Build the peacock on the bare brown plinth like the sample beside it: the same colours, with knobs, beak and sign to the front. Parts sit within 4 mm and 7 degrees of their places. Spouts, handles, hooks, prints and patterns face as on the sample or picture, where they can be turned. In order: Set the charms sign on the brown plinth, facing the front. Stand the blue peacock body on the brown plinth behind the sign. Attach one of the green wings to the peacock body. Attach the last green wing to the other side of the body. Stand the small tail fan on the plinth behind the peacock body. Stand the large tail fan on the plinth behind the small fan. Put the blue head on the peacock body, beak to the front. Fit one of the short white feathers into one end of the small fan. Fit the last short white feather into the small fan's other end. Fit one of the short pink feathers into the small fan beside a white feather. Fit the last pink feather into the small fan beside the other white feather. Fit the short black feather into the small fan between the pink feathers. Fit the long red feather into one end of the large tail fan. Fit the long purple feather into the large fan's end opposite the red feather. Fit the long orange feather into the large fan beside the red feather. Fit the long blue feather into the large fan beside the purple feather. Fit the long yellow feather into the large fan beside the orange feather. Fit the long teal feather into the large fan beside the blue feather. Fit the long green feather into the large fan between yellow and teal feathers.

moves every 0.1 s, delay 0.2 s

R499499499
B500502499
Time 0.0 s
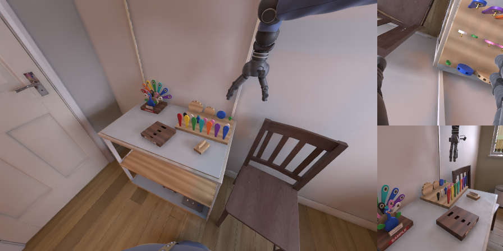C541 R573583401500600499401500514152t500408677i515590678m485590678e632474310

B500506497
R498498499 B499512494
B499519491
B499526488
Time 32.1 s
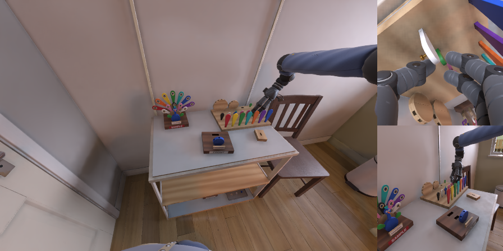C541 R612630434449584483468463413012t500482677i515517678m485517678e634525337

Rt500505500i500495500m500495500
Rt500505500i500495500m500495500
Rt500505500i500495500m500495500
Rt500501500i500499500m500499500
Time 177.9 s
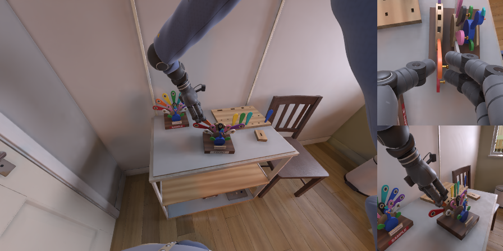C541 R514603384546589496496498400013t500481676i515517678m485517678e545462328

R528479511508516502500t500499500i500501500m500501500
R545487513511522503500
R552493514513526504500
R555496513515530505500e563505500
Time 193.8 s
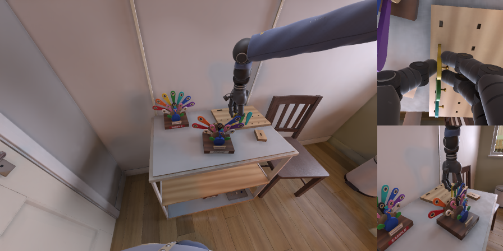C541 R568616405513599505480498598001t500487676i515509678m485511678e628492327

R491471496497482498500e488481496
R484469494495470496500e479475497
R477472491493462495500e474475499
R474477490492458495500e472478501
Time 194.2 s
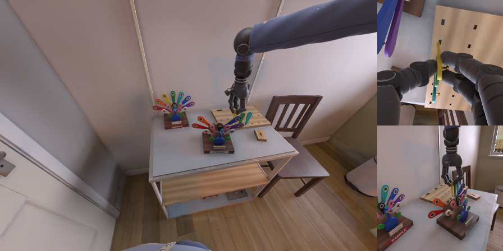C541 R567607404513599505468500595001t500487676i515509678m485511678e626487325

R473482490491456496500e471479502
R474485490490456496500e471481502
R474486490490456496500e471482502
R474488490490457497500e471483501
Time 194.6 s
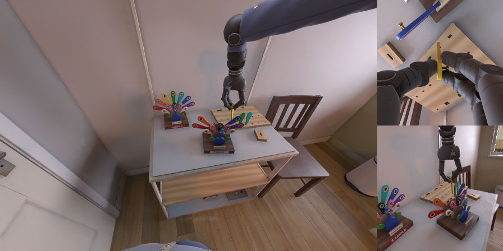C541 R557598401517598503421512561001t500487676i515509678m485511678e616476324

R474488490489457497500e470483500
R475489490489457497500e469485500
R474489490489456497500e469485500
R474490490488457498500e469485499
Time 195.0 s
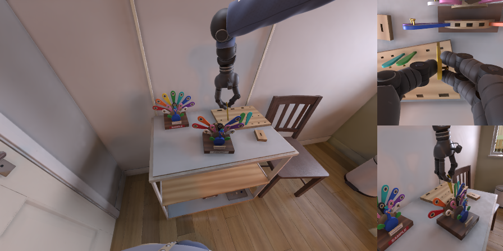C541 R547593397520598501402520501001t500487676i515509678m485511678e603468324

R473490489487457498500e467485498
R472491489487457498500e466486498
R471492488488459499500e466487497
R472492487488461499500
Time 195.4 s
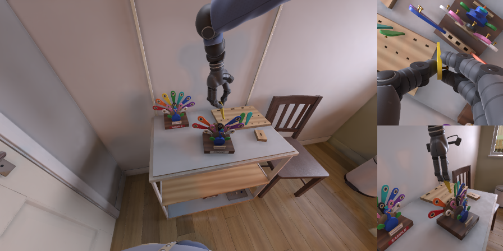C541 R537589393524597498422518440001t500487676i515509678m485511678e590461322

R474495487489466499500
R475498488491471500500
R481505490492476500500
R489510492494481500500
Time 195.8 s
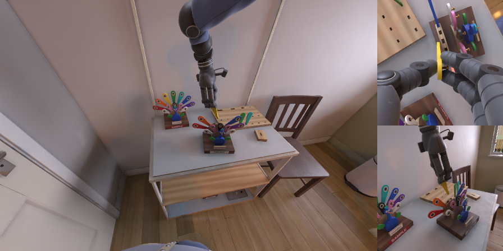C541 R525586387527596496472504404001t500487676i515509678m485511678e574454320

R496511495496487500500
R500509497497492500500e495502503
Re496501502
R499500499500499500500
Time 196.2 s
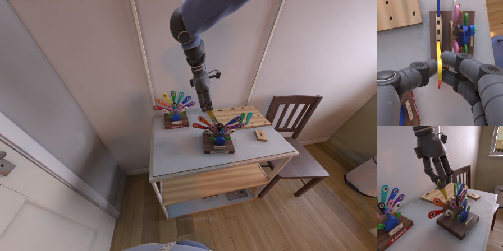C541 R521590384528596495495497400001t500487676i515509678m485511678e571455321

hold
R499499499
hold
hold
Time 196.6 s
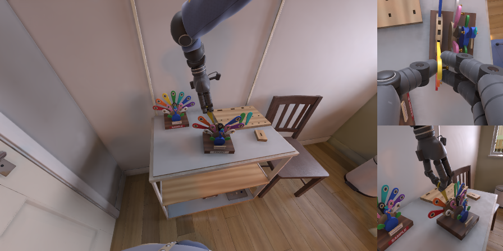C541 R522591384528596495498495400001t500487676i515509678m485511678e570455321

R500501498501502500500
R502503498502504501500
R502503498
R501502499
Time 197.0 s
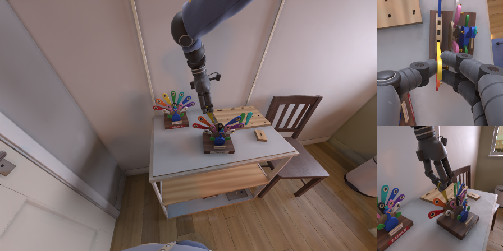C541 R522592384528596495496496400001t500487676i515509678m485511678e570455321

R500502499
R500502499
R501502499
R501502499
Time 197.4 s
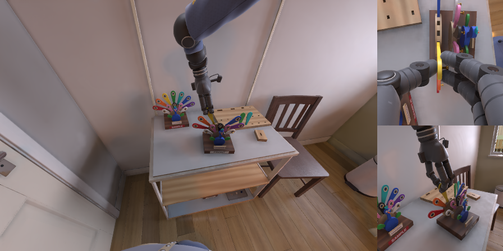C541 R523593384527596496495497400001t500487676i515509678m485511678e573456321

hold
hold
R499500499
hold
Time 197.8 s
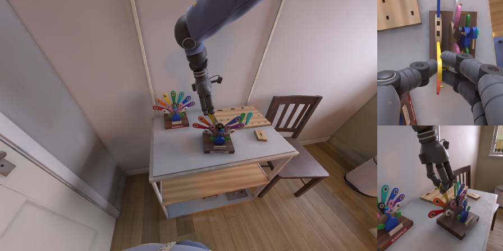C541 R523594384527596496495497400001t500487676i515509678m485511678e573456322

hold
R501502499
R503505499500500501500
R504506499
R504506500500500501500
R503507500
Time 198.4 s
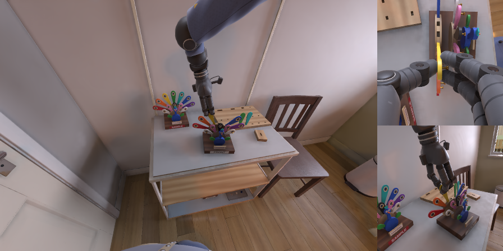C541 R524595384527596496495497400001t500487676i515509678m485511678e574457322

R502507499
hold
hold
hold
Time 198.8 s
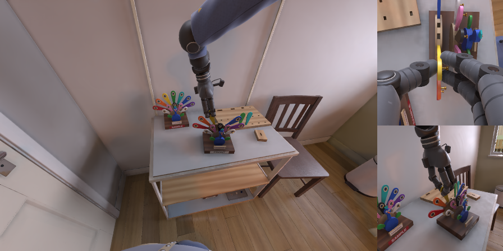C541 R526598384526596496495497400000t500487676i515509678m485511677e576458324

Rt500511496i500492497m500492497
Rt500504499i500497499m500497499
R499499499t500499500i500501500m500501500
Rt500498500i500502500m500502500
R499498500t500497500i500503500m500503500
R498497500t500496500i500504500m500504500
